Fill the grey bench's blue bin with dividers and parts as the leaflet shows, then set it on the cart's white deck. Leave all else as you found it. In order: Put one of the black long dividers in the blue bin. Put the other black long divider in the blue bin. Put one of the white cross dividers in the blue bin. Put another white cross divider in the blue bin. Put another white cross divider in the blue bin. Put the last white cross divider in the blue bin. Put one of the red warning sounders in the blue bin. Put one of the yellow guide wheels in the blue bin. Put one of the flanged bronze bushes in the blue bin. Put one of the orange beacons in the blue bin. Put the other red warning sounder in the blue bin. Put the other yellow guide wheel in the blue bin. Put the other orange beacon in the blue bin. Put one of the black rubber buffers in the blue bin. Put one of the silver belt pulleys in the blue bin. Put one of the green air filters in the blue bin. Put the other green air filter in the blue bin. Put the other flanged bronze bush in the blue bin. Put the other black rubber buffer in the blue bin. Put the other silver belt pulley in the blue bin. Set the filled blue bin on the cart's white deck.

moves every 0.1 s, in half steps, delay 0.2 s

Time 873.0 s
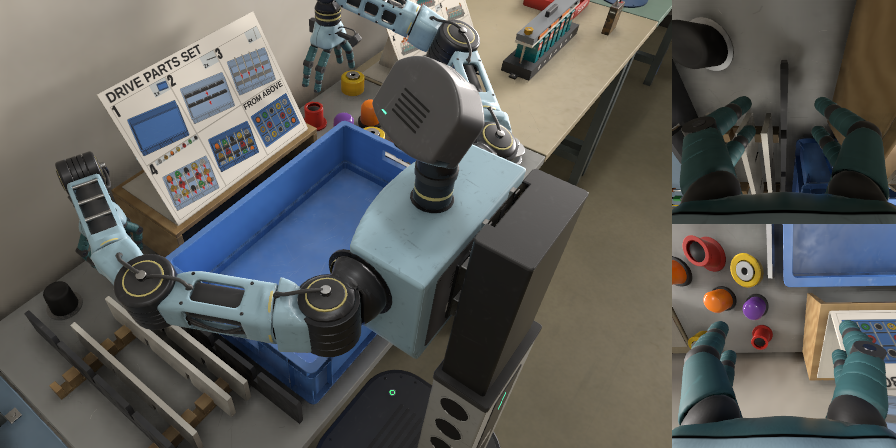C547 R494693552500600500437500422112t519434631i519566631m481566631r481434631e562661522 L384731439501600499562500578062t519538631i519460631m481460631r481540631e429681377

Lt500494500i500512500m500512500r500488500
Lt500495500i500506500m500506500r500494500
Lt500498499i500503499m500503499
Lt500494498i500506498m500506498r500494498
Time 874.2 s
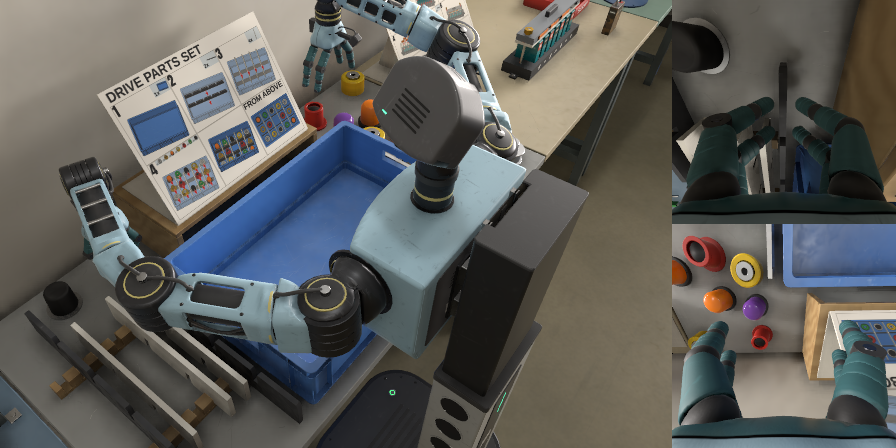C547 R494693552500600500437500422112t519434631i519566631m481566631r481434631e562661522 L384733439500600500562500578023t519520631i519481630m481481630r481519631e429682377

L502544498
L504534498
L504518498
hold
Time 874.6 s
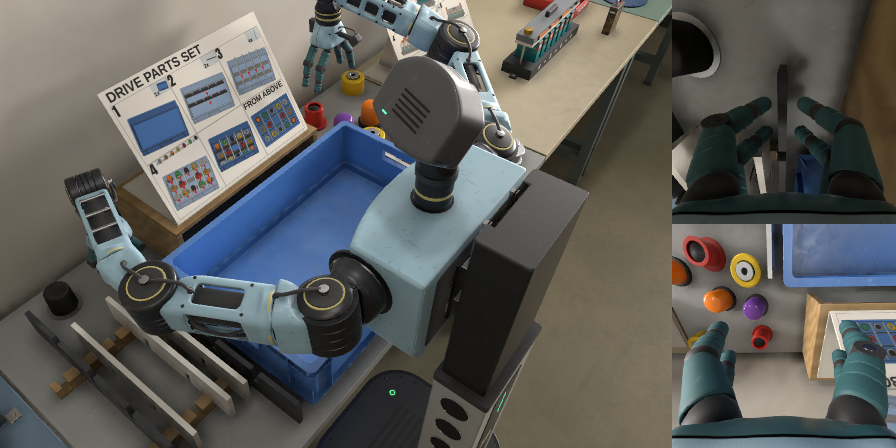C547 R494693552500600500437500422112t519434631i519566631m481566631r481434631e562661522 L384741439500600500562500578026t519521631i519479631m481479631r481521631e429685377

hold
hold
L500502498t500494500i500505500m500505500r500495500
L500504498
Lt500494500r500495500
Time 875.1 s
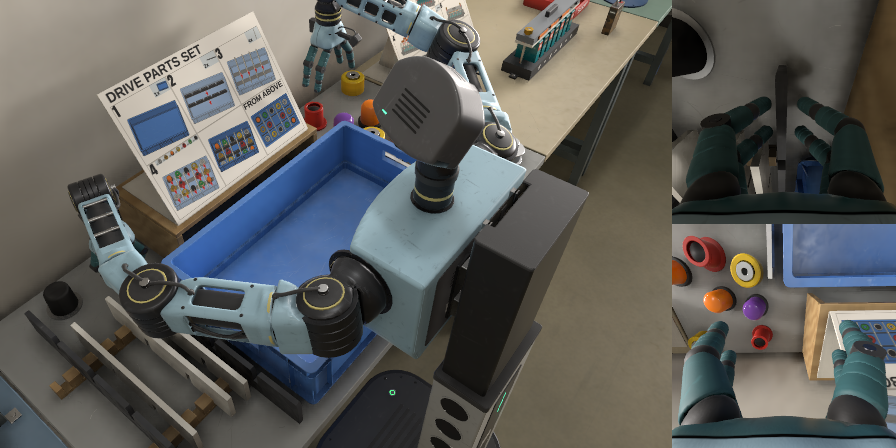C547 R495693552500600500437500422112t519434631i519566631m481566631r481434631e562661522 L384743439500600500562500578026t519521631i519479631m481479631r481521631e429686377

Lt500494500i500505500m500505500r500495500
Lt500494500i500505500m500505500r500495500
Lt500494500i500505500m500505500r500495500
Lt500494500i500505500m500505500r500495500
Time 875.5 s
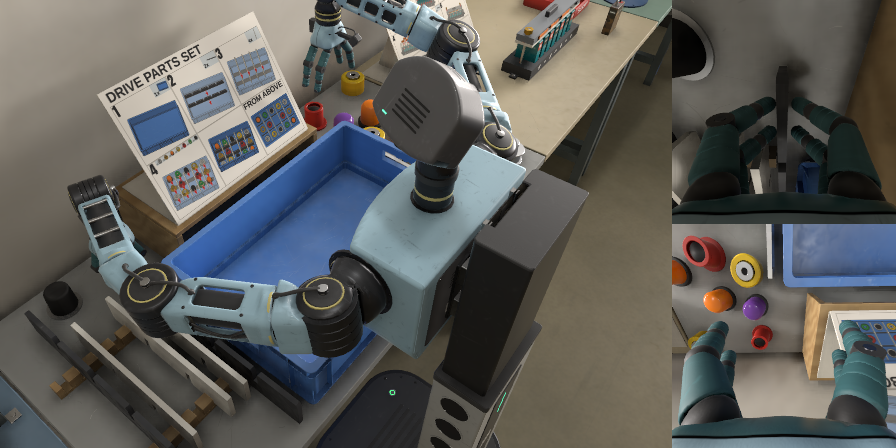C547 R494693552500600500437500422112t519434631i519566631m481566631r481434631e562661522 L384744439500600500562500578014t519515631i519484631m481484631r481516631e429686377

Lt500499500i500500499m500501500r500495500
Lt500500499i500499500m500500499r500494500
Lt500493497i500509497m500509497r500493497
Lt500485493i500522490m500522490r500482490
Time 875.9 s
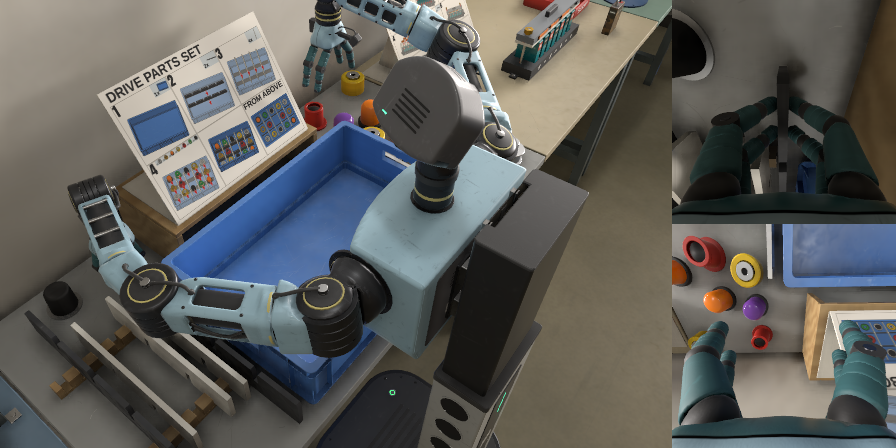C547 R495693552500600500437500422112t519434631i519566631m481566631r481434631e562661522 L384744439500600500562500578007t519510632i519487632m481487632r481511632e429686377

Lt500478489i500532482m500532482r500471481
Lt500478487i500533480m500533480r500469479
Li500532480m500532480
L504490498r500470480
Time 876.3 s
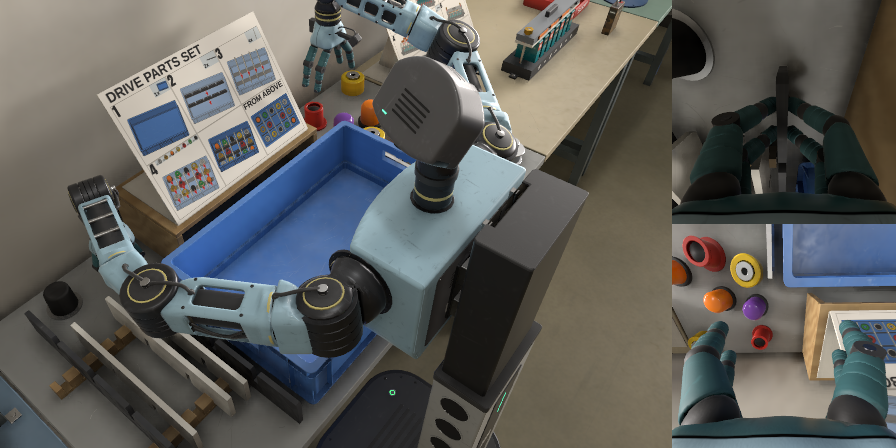C547 R494693552500600500437500422112t519434631i519566631m481566631r481434631e562661522 L384744439500600500562500578003t519508631i519488631m481488631r481508631e429686377

L504482498t500479488
L502474498
L502470498
L502468498
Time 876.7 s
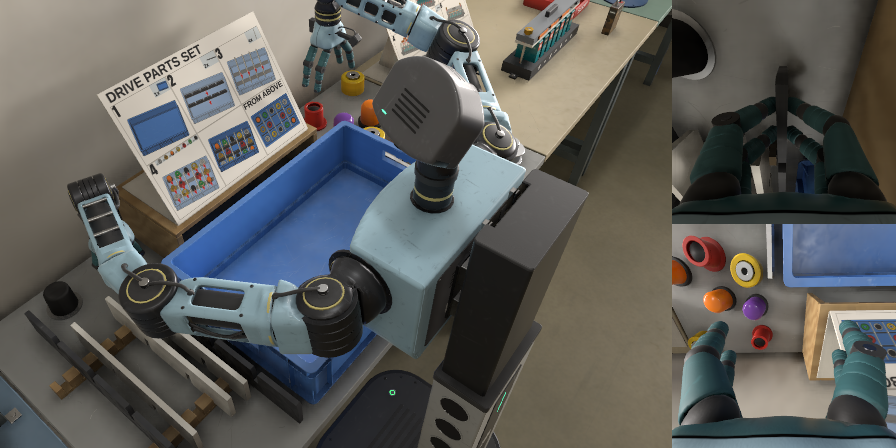C547 R494693552500600500437500422112t519434631i519566631m481566631r481434631e562661522 L384743439500600500563500578003t519508630i519488631m481488631r481508631e429686377

L502470498
L502480498
hold
hold
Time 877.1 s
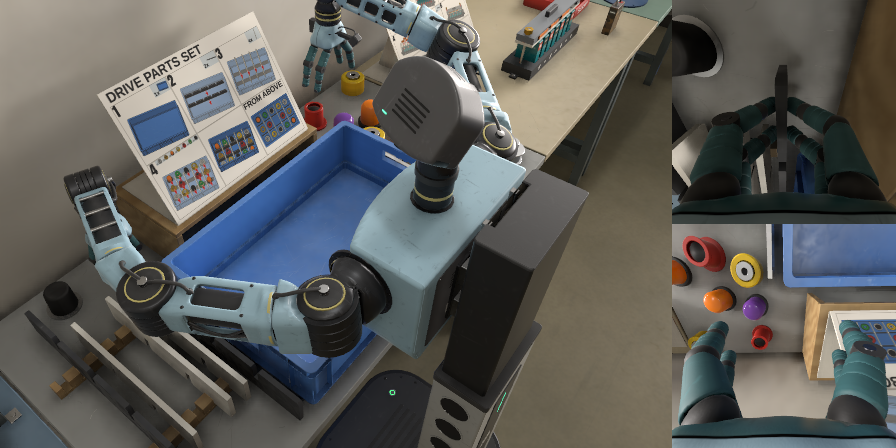C547 R494693552500600500437500422112t519434631i519566631m481566631r481434631e562661522 L384737439499600500562500578003t519508630i519488631m481488631r481508631e429684376

hold
L504490498
L504482498498500496500
L504474498
L502474498
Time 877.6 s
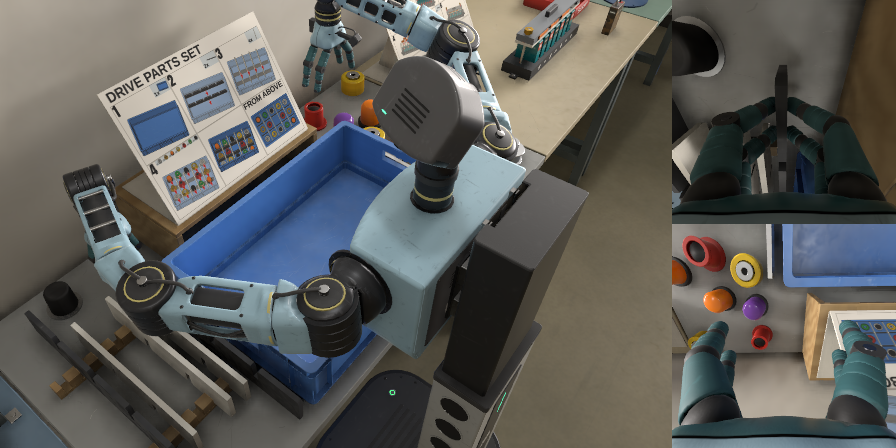C547 R494693552500600500437500422112t519434631i519566631m481566631r481434631e562661522 L384737439499600500562500578003t519508630i519488631m481488631r481508631e429683376

L502474498
L502478496
L504484498
hold
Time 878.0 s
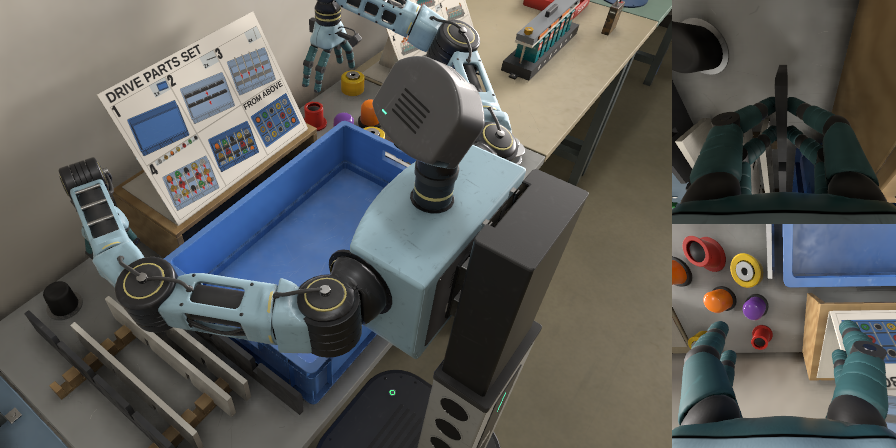C547 R494693552500600500437500422112t519434631i519566631m481566631r481434631e562661522 L384732439500600500562500578003t519508630i519488631m481488631r481508631e429681377

L504496498
hold
hold
hold
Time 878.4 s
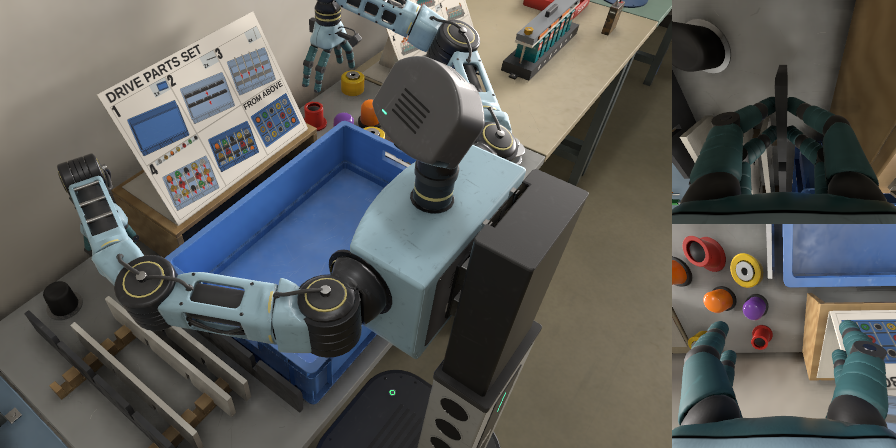C547 R494693552500600500437500422112t519434631i519566631m481566631r481434631e562661522 L384731439500600500562500578003t519508630i519488631m481488631r481508631e429681377

L502490498
L502480496
L502462494m500532479r500471481
L502446490
L496428476
L490418458
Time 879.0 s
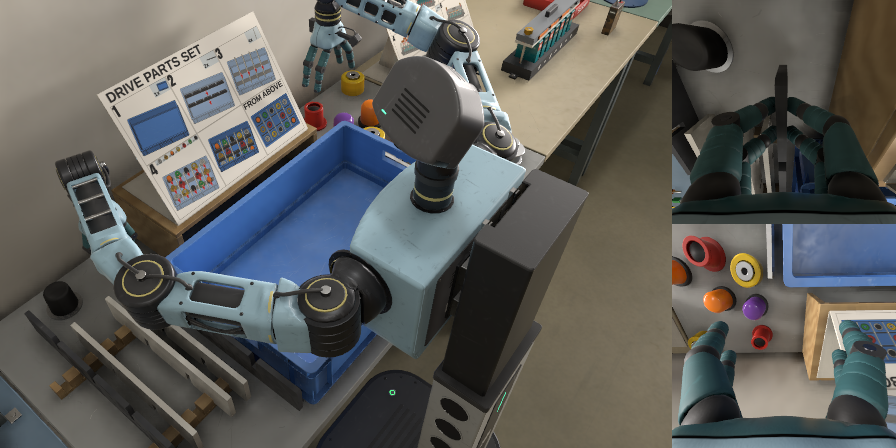C547 R494693552500600500437500422112t519434631i519566631m481566631r481434631e562661522 L384728439500600500562500578003t519508630i519488631m481488631r481508631e429680377

L484428428498502498500
L480444404498504498500
L480458388498510498500
L480464382498512498500
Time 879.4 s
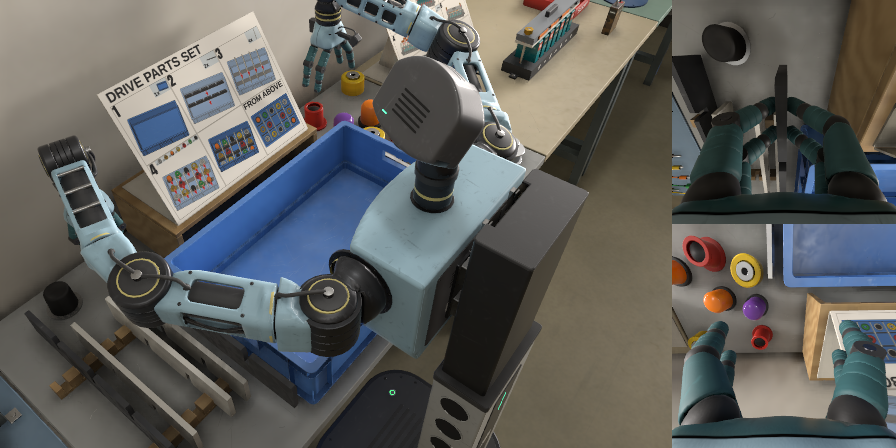C547 R495693552500600500437500422112t519434631i519566631m481566631r481434631e562661522 L382714431500600500563500578003t519508630i519488631m481489631r481508631e428674369

L474462382498506498500
L466462386498494498500
L456464396498480498500
L450468408496468498500
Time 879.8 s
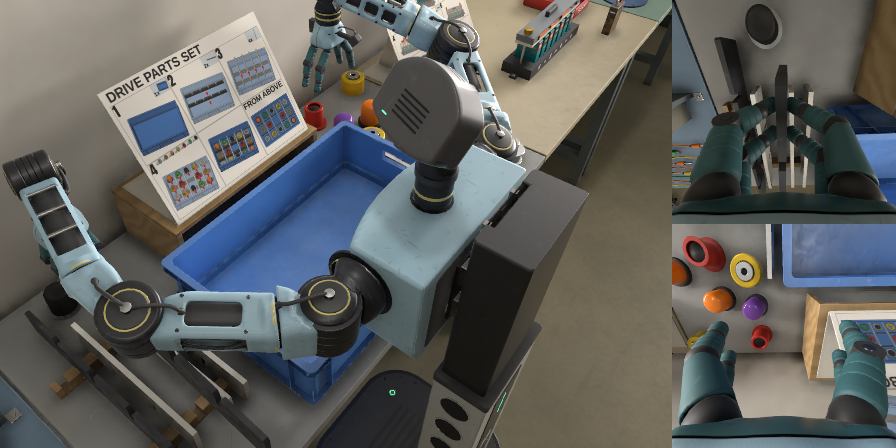C547 R494693551500600500437500422112t519434631i519566631m481566631r481434631e562661522 L377708411500600501566500575003t519508630i519488631m481489631r481508631e429672356

L450474424496462498500
L454480438496458498500
L464484450498458498500t500480489i500533479
L472486460498456500500
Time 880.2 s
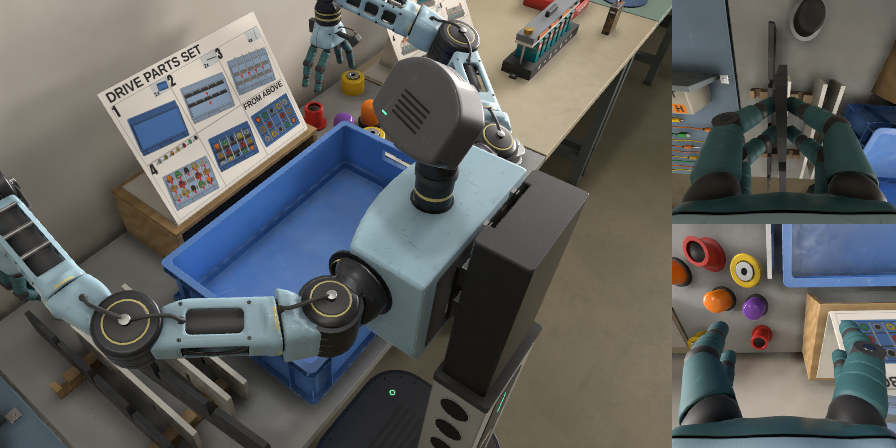C547 R494693551500600500437500422112t519434631i519566631m481566631r481434631e562661522 L369703397500600500554500584003t519508630i519488631m481489631r481508631e429670354

L480488470496456500500
L486490480496456500500
L498492492498458500500
L508494502498458500500
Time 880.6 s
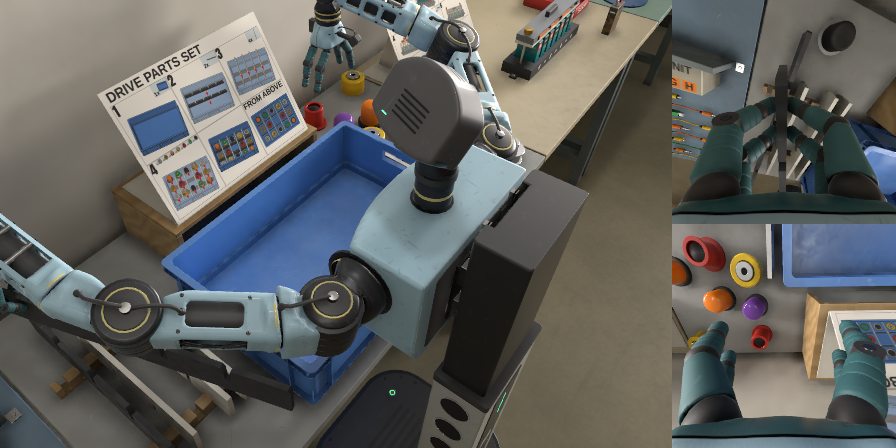C547 R494693551500600500437500422112t519434631i519566631m481566631r481434631e562661522 L362701389501600500530499595003t519508630i519488631m481489631r481508631e429668357

L524496512498458500500
L538498524498458498500
L554500538500458498500
L570504552500458498500
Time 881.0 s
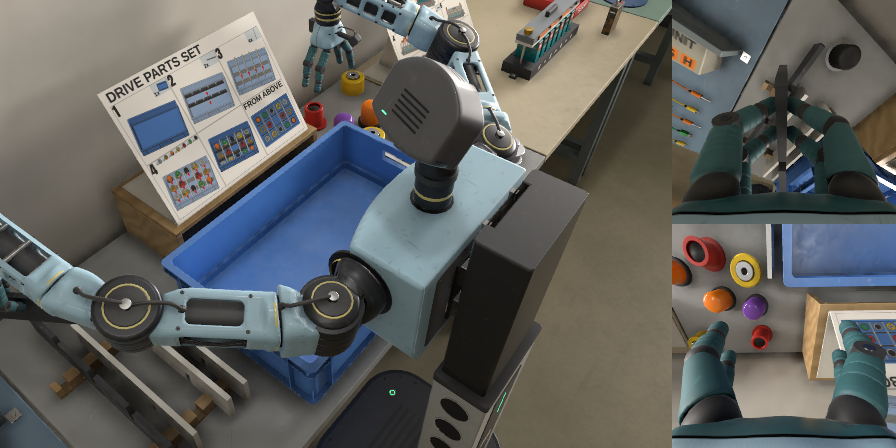C547 R494693551500600500437500422112t519434631i519566631m481566631r481434631e562661522 L363700389499600499501501600003t519508630i519488631m481489631r481508631e429668356

L586506562500460496500
L596506568502460496500
L602506570502464496500
L606506568502466496500m500533479r500472482
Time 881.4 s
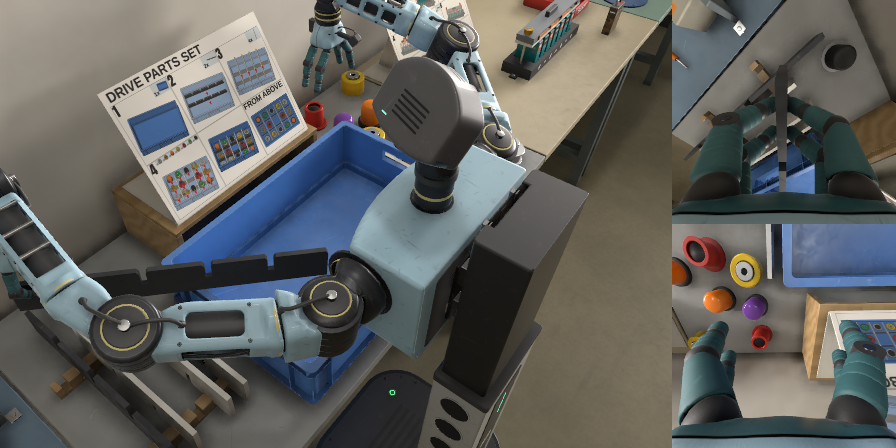C547 R494693551500600500437500422112t519434631i519566631m481566631r481434631e562661522 L373700397499600499479501598003t519508630i519488631m481489631r481508631e429671351

L610504566502468496500e502496496
L612504562502470494500e502490498
L614502556502472494500e500490504
L618500548500472494500
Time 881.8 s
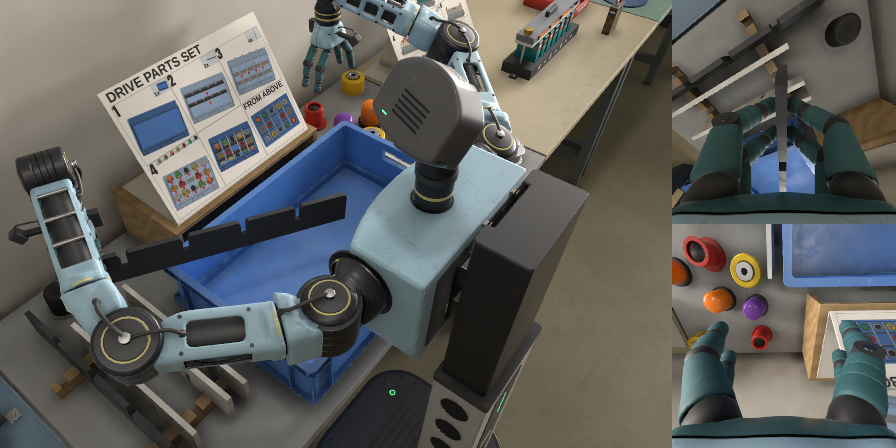C547 R494693551500600500437500422112t519434631i519566631m481566631r481434631e562662522 L393702411498600499456500590003t519508630i519488631m481489631r481509631e430672348

L620498540500472494500
L622494532500472494500
L624492522502472494500
L626490514502474494500
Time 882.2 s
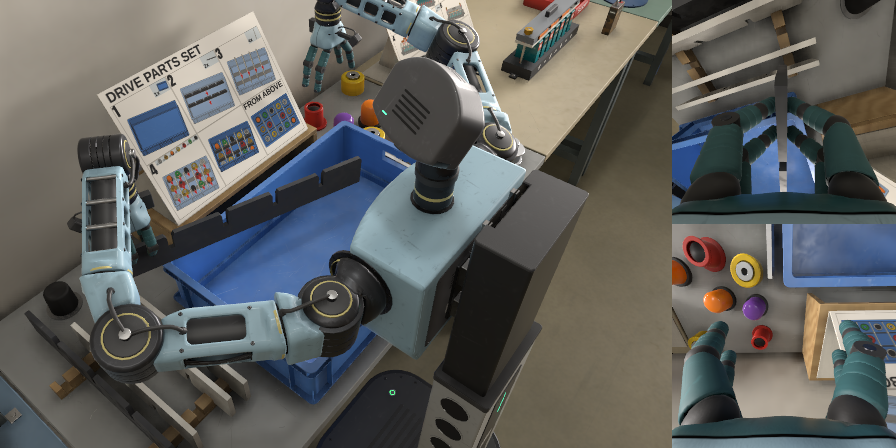C547 R494693551500600500437500422112t519434631i519566631m481566631r481434631e562662522 L411702418499600498443501582003t519508630i519488631m481489631r481509631e430671349

L622490504500474494500
L614488496500476494500
L598490492500480494500
L580494490500484494500
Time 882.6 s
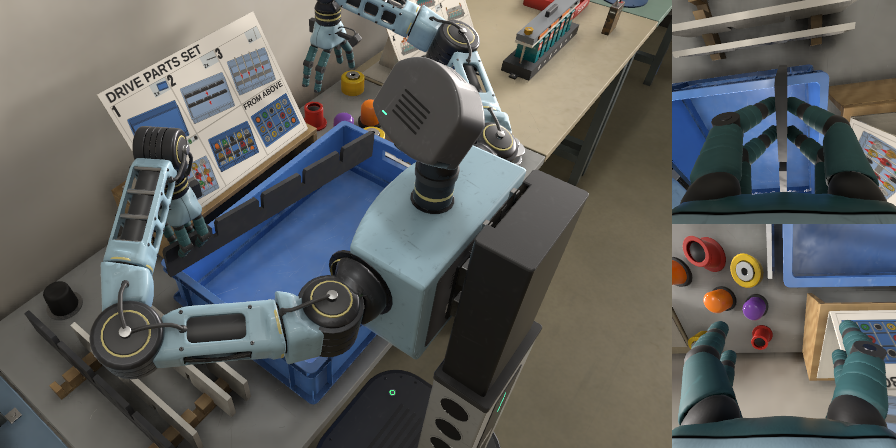C547 R495693551500600500437500422112t519434631i519566631m481566631r481434631e562662522 L435701421500600498428502570003t519508630i519488631m481489631r481509631e430670350

L556498490
L536500492502494496500
L520500496
hold
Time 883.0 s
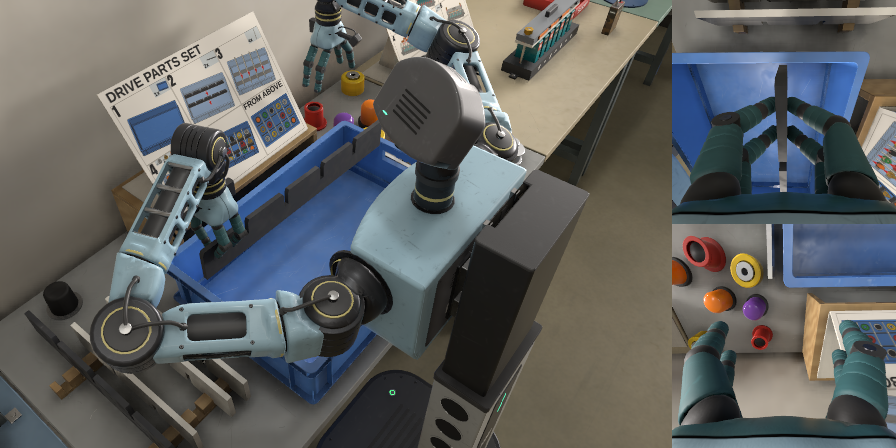C547 R495693552500600500437500422112t519434631i519566631m481566631r481434631e561662522 L447700420501600497423503563003t519508630i519488631m481489631r481509631e430670351

hold
hold
L502498498504500498500
hold
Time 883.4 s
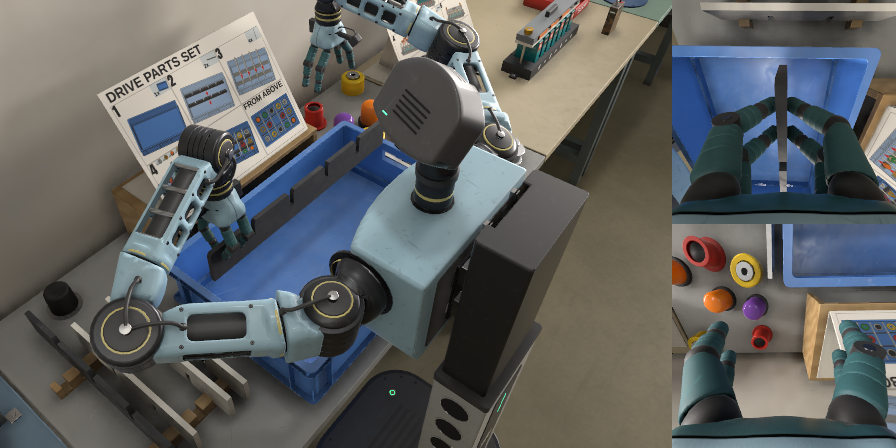C547 R494693552500600500437500422112t519434631i519566631m481566631r481434631e561662522 L449701419502600497422503562003t519508630i519488631m481489631r481509631e430669351

hold
hold
L500512504502502498500
L498528508504504498500e500508496
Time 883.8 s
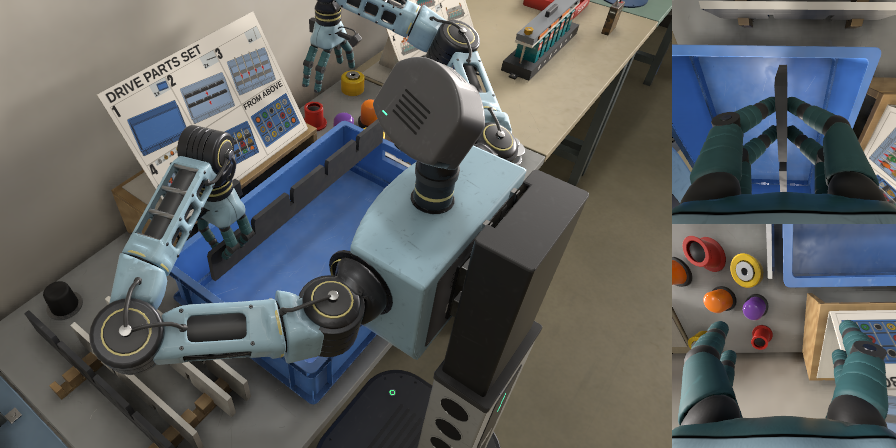C547 R494693551500600500437500422112t519434631i519566631m481566631r481434631e562662522 L449700419502600498422503562003t519508630i519488631m481489631r481509631e430670350

L498556506e502514492
L500580500
L500596496
L500600494
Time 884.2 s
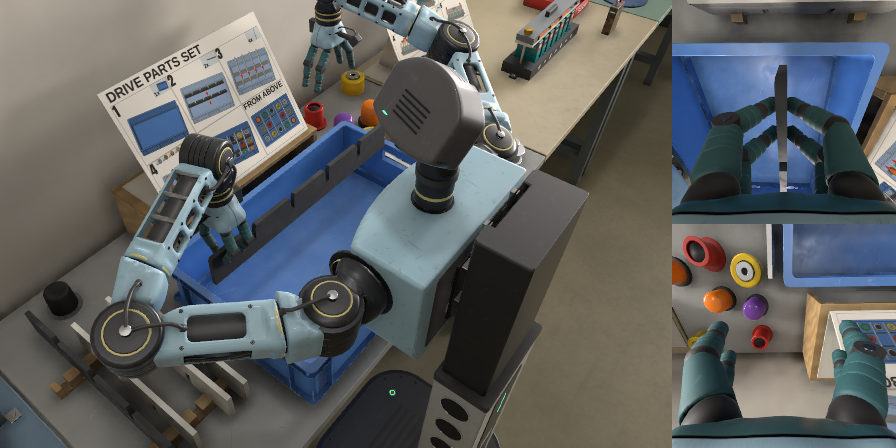C547 R495693552500600500437500422112t519434631i519566631m481566631r481434631e561662522 L449707421502600499423503563003t519508630i519488631m481489631r481509631e430671350

L500596496504500498500
L500588496
L502566498
L502546498t500480490i500533478m500533478r500472483
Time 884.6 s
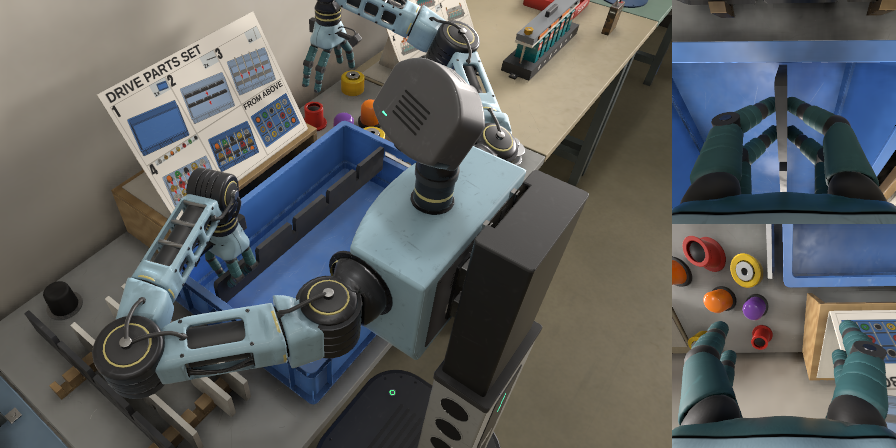C547 R494693551500600500437500422112t519434631i519566631m481566631r481434631e561662522 L448725420503600499423503564003t519508630i519488631m481489631r481509631e430677347

L502530498
L502526498
L502522500
L504522502
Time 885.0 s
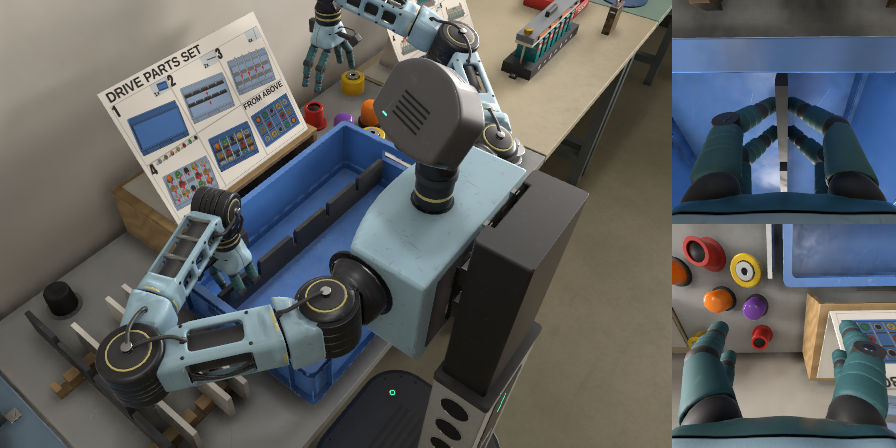C547 R494693552500600500437500422112t519434631i519566631m481566631r481434631e561662522 L448734420503600499423503564003t519508631i519489631m481489631r481509631e430681346

L504524502504500498500
L502526500
L500532496506500496500
L498534494508500496500
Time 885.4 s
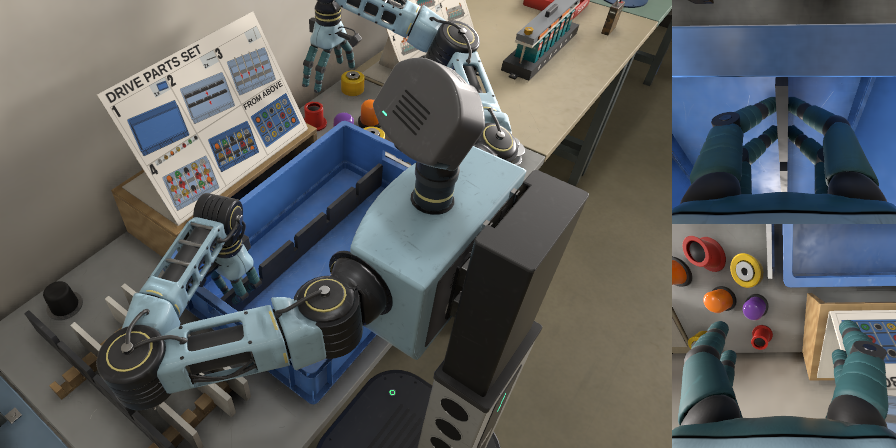C547 R494693552500600500437500422112t519434631i519566631m481566631r481434631e561662522 L449739421503600500423502564003t519508631i519489631m481489631r481509631e430683346

L500524494
L500512496504500498500
hold
hold
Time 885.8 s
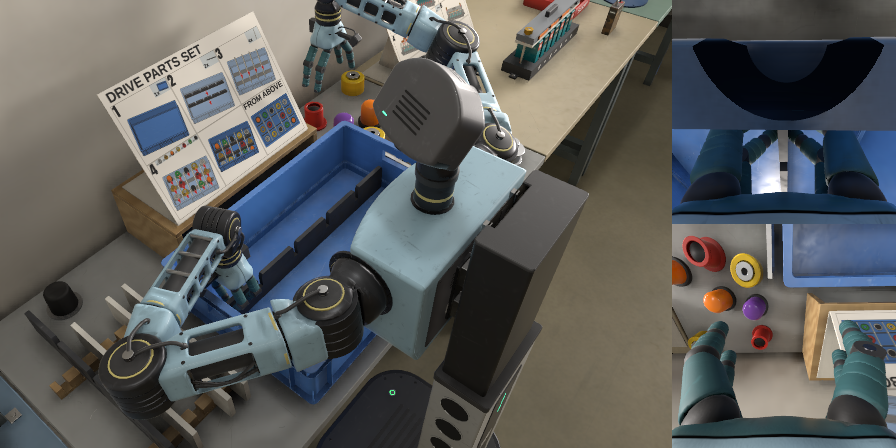C547 R495693551500600500437500422112t519434631i519566631m481566631r481434631e561662522 L448743420504600502423502564003t519508631i519489631m481489631r481509631e431685344

hold
L502500498496500502500t500485492i500526485m500525485r500477487
L502498500494500506500t500495498i500509496m500509496r500492497
L502498500494500506500t500501500i500499500m500499500r500501500
Lt500503500i500497500m500497500r500503500
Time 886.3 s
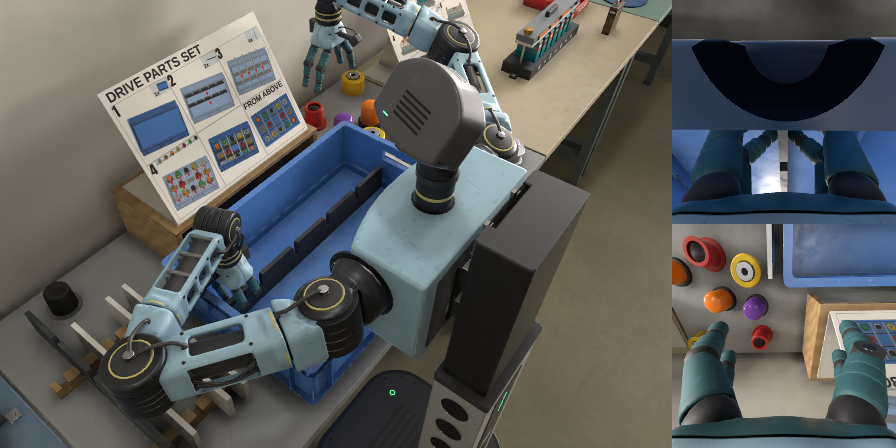C547 R495693552500600500437500422112t519434631i519566631m481566631r481434631e561662522 L448743420504600502423502564003t519508631i519489631m481489631r481509631e431685344

Lt500505500i500495500m500495500r500505500
Lt500508500i500493500m500493500r500508500
hold
Lt500504500i500499500m500498500r500504500
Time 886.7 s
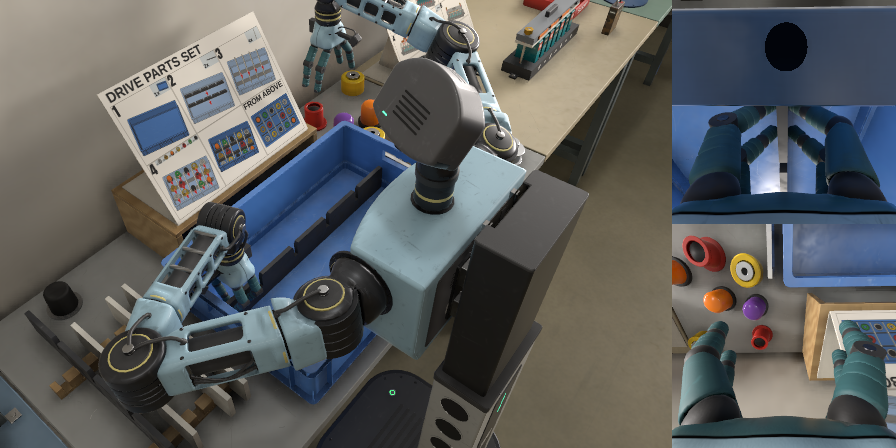C547 R495693551500600500437500422112t519434631i519566631m481566631r481434631e561662522 L448743420501600499423502564012t519512631i519484631m481485631r481513631e430685346

L500496498t500502500i500499500m500499500r500502500
L500486498i500501500
L502468498t500501500
L502436498
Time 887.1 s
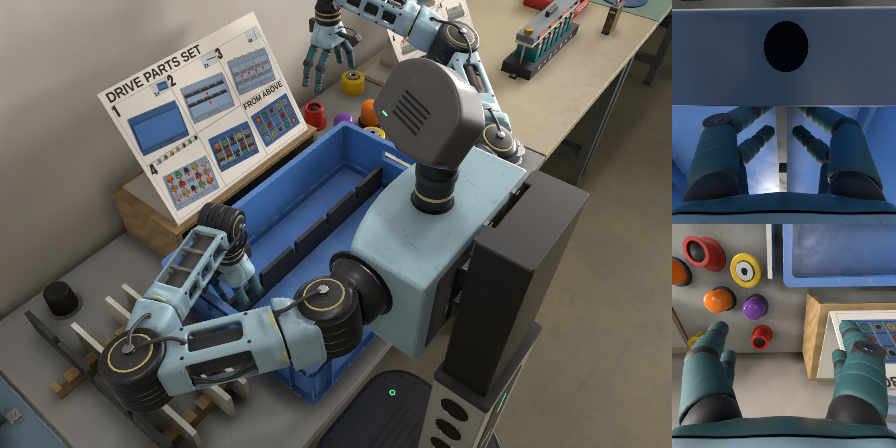C547 R494693552500600500437500422112t519434631i519566631m481566631r481434631e561662522 L448743420501600499423502564021t519518631i519481631m481481631r481518632e430685346

L500406498e496462502
L492388494500504500500
L478384486500512500500
L452402472500524498500
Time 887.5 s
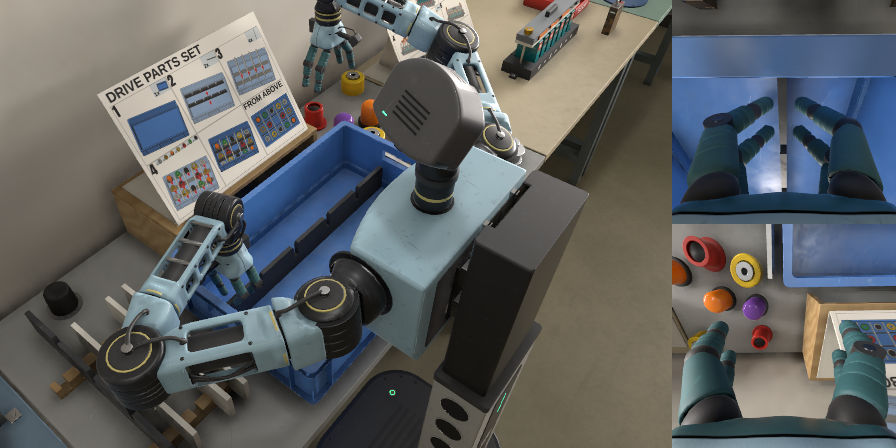C547 R494693551500600500437500422112t519434631i519566631m481566631r481434631e561662522 L448733420501600499423501564021t519519631i519481631m481481631r481519632e430681346

L426428458498536498500
L410452448498542500500
L402466444500546500500
L402474444500546502500
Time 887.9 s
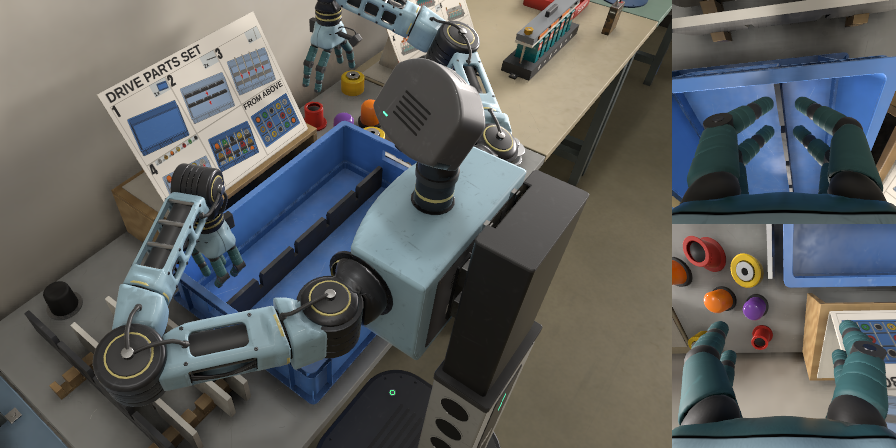C547 R495693552500600500437500422112t519434631i519566631m481566631r481434631e561662522 L439715415502600499434502575021t519519631i519481631m481481631r481519632e432675340

L402478444500548502500
L402482444500546502500
L402486444500546502500
L402488444498546502500
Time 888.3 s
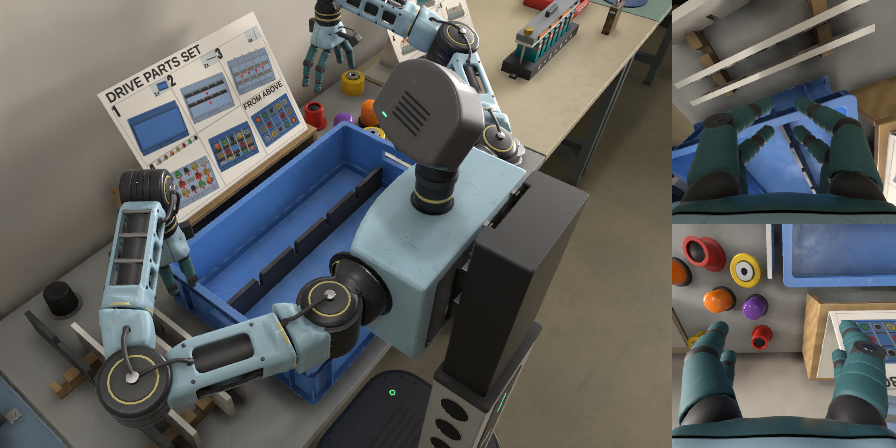C547 R494693551500600500437500422112t519434631i519566631m481566631r481434631e561662522 L424711407501600499454501589021t519519631i519481631m481481631r481519632e435676334

L404490444498548502500e506494490
L404492444500548502500
L404492444500546504500
L406496446500546504500
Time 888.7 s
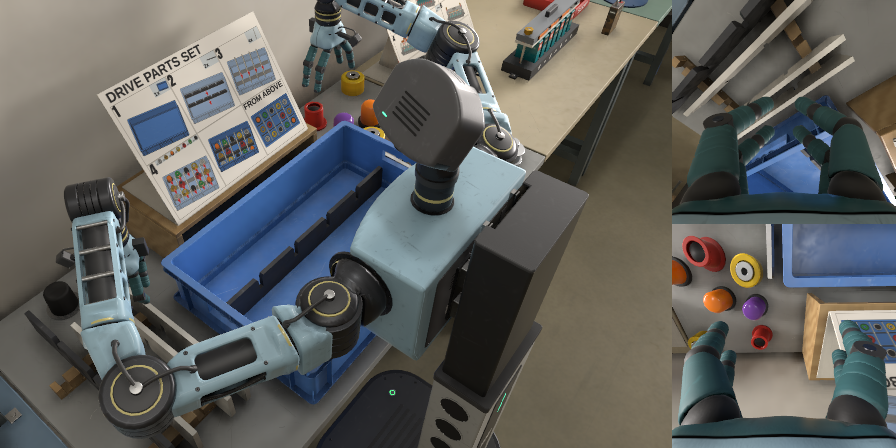C547 R494693551500600500437500422112t519434631i519566631m481566631r481434631e561662522 L406708398502600499481501598021t519519631i519481631m481481631r481519632e436676331

L408498448500546504500
L412502450500546502500
L416506452500546502500
L424512454500548502500
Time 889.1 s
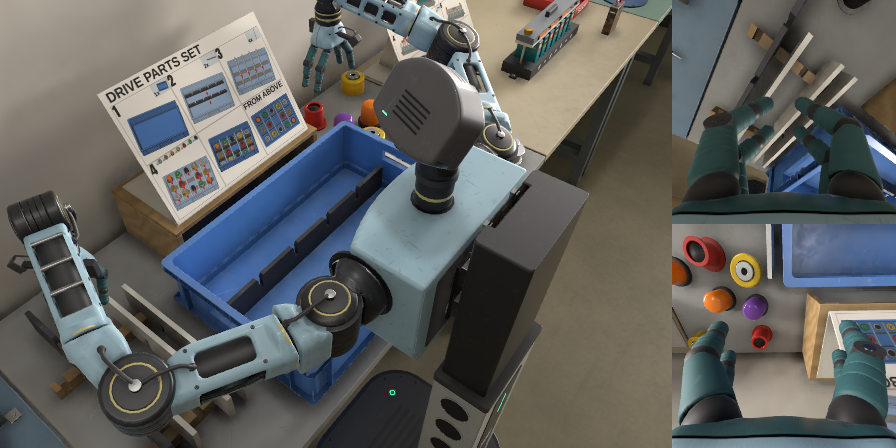C547 R494693551500600500437500422112t519434631i519566631m481566631r481434631e562662522 L389708389501600500509500600021t519519631i519481631m481481631r481519632e436675332

L430520458500548504500
L436528462500546504500
L442534466500546502500
L450540470498540502500
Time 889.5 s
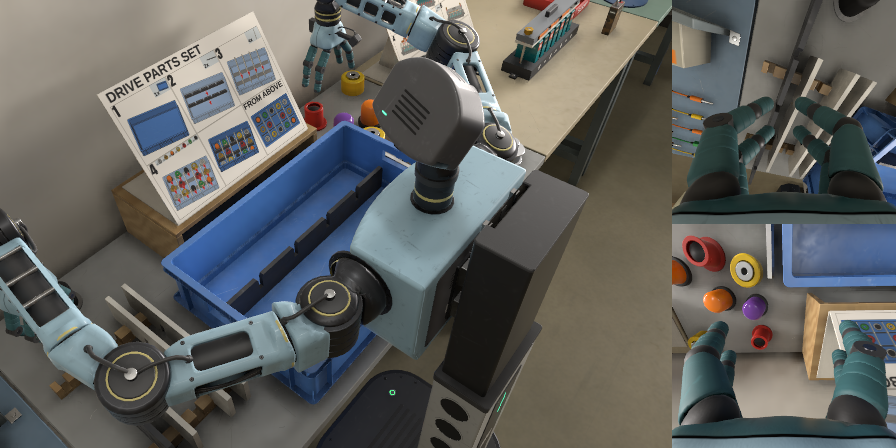C547 R494693551500600500437500422112t519434631i519566631m481566631r481434631e562662522 L375709381501600500536499593021t519519631i519481631m481481631r481519632e434675336

L460542476498534502500
L474540482500524502500
L486532488500514502500
L494520494
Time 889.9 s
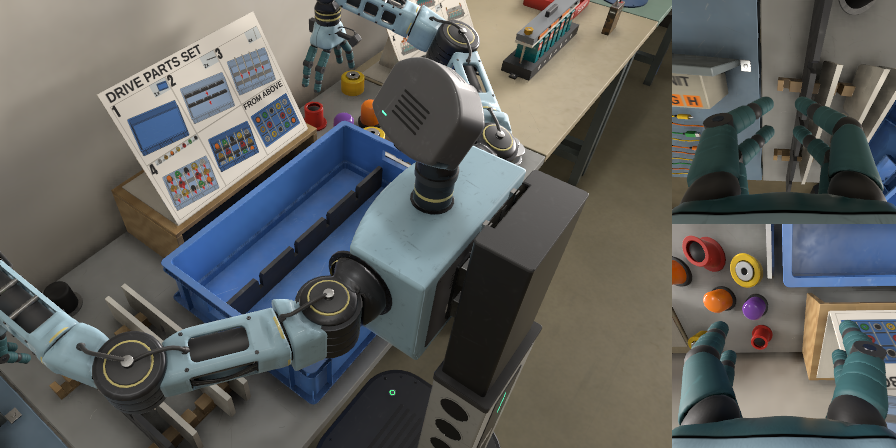C547 R494693551500600500437500422112t519434631i519566631m481566631r481434631e562662522 L366716376501600500558499581021t519519631i519481631m481481631r481519632e432676341

hold
hold
hold
hold
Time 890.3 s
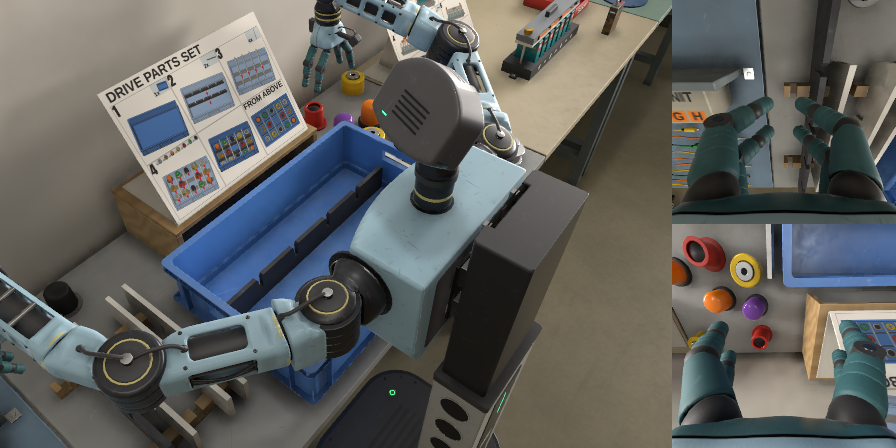C547 R494693551500600500437500422112t519434631i519566631m481566631r481434631e562662522 L364720375501600500563499578021t519519631i519481631m481481631r481519632e432677341

B496498500
B486493501
B473486501
B461480501
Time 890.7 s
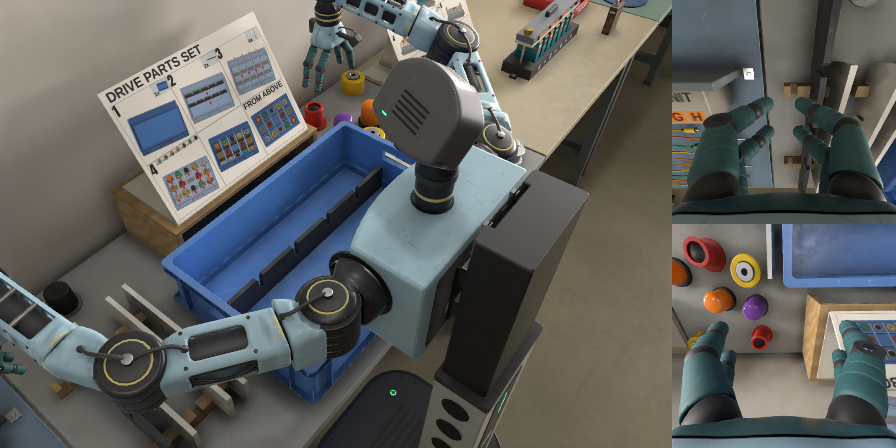C547 R495694551501600500437500422112t519434631i519566631m481566631r481434631e562662522 L364721374501600500563500578021t519519631i519481631m481481631r481519632e432677341

B454476502
B452475502
B455476501
B464481501
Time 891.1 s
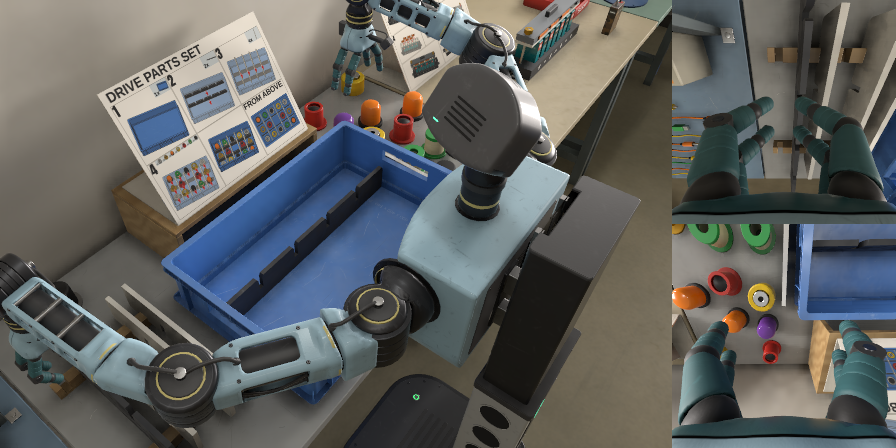C547 R515693547500600500438500422112t519434631i519566631m481566631r481434631e579662519 L385720369500600500562500578021t519519631i519481631m481481631r481519632e450677336

B476488501
B490495501
hold
hold
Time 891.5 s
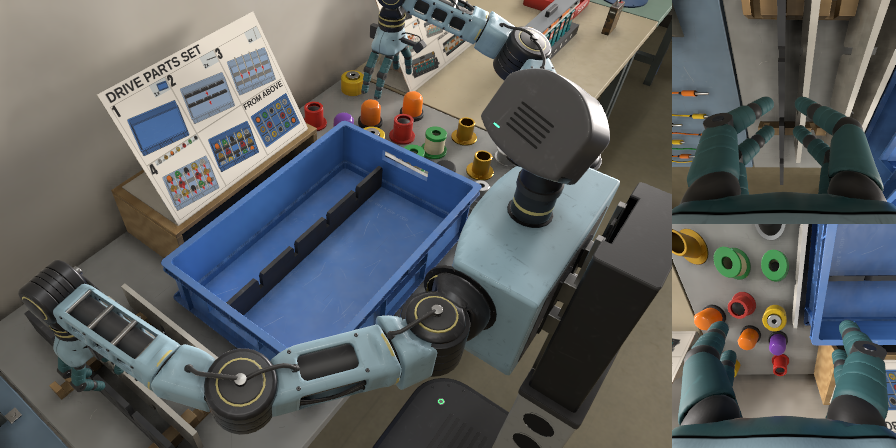C547 R530693544500600500438500422112t519434631i519566631m481566631r481434631e596662515 L401720366500600500562500578021t519519631i519481631m481481631r481519632e468677334

hold
hold
hold
hold
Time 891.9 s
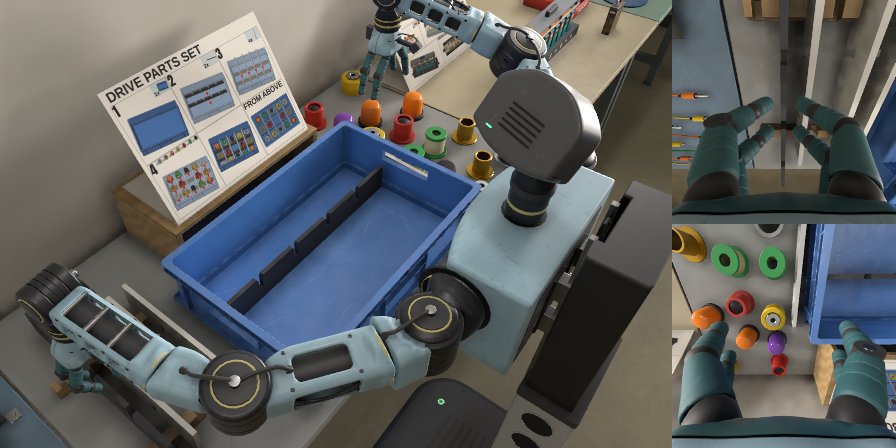C547 R528693544501600500438500421112t519434631i519566631m481566631r481434631e596662515 L399721366501600500562500578021t519519631i519481631m481481631r481519632e468677333

hold
hold
hold
hold
